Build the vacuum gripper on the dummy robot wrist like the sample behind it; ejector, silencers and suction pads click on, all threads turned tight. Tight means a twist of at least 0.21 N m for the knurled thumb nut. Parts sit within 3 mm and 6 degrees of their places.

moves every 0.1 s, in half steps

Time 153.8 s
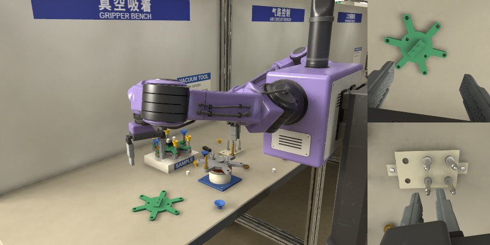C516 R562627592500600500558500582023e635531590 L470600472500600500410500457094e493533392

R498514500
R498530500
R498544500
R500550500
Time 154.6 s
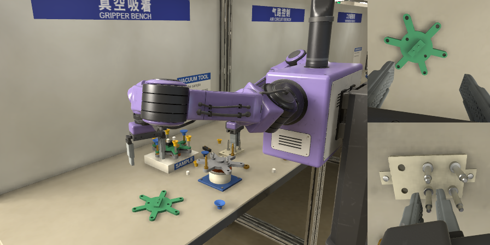C516 R561636592500600500558500582023e631535590 L470600472500600500410500457094e493533392

hold
R500502498500500500477
hold
hold
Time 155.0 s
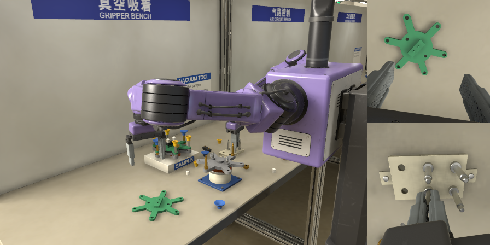C516 R561636591500600500558500582008e631535590 L470600472500600500410500457094e493533392

R500500500
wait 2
R500476500e510498500
R499452496
R495422476500496500500
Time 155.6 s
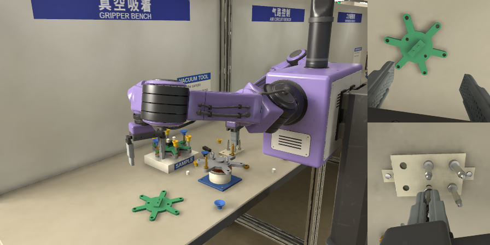C516 R561633591500600500558500582008e632534590 L470600472500600500410500457094e493533392

R490406451500488500500
R482406419500478500500e502456490
R476414397500472500500
R473424382500468498500
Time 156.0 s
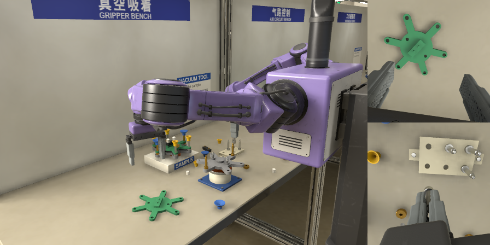C516 R559620581500600500550500586008e634527589 L470600472500600500410500457094e493533392

R472428378500466500500
R474430376498464500500e459456479
R474430376498464500500e456458477
R473432374498464500500e448458473
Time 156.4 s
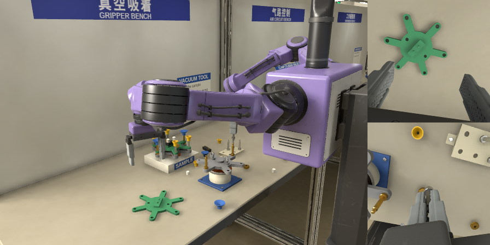C516 R554607559500600500530500595008e628520586 L470600472500600500410500457094e493533392

R471436374500466500500e439458469
R470450367500466500500e430462465
R471466365500466500500e420470461
R469490361498464500500e409482457
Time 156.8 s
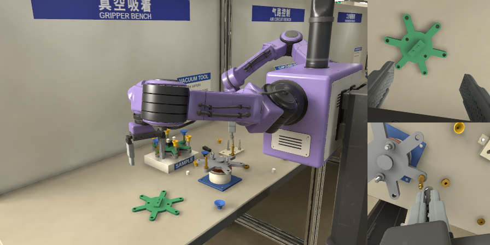C516 R549599538500600501512499599008e617513580 L470600472500600500410500457094e493533392

R469510361498464500500e400494451
R469526363498464500500e393506445
R469538363498466500500e392516441
R472548370500466502500e394526437
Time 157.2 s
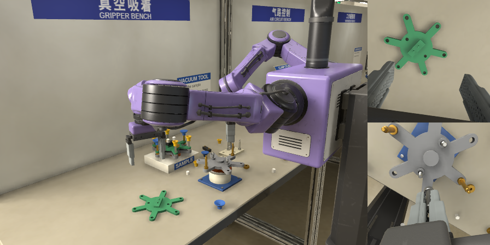C516 R545602519501600501495499600008e600513572 L470600472500600500410500457094e493533392

R474558380500468502500
R480560410498472502500
R486558440498480502500
R492540470498488502500
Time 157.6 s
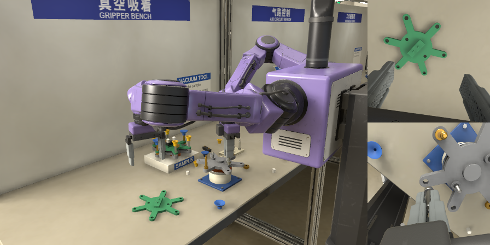C516 R541612502501600500478500598008e587518563 L470600471500600500410500457094e493533392

hold
R498508498
hold
hold
hold
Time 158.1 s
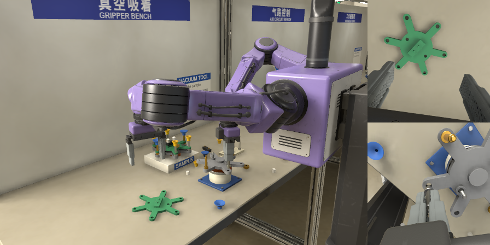C516 R541614501500600500477500597008e585520562 L470600472500600500410500457094e493533392

R500508500
R500516500
R500524500
R500524500e492518500
